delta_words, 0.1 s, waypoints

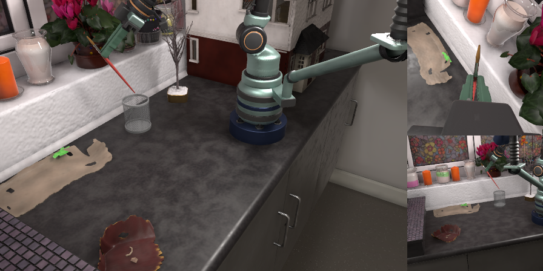R -263 321 946, -67 74 -4, -29 -20 94, 6. Camera 584, 0 53 85, 100 0 0

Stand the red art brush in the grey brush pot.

R right 2 down 10 away 2 tipright 1 close 3
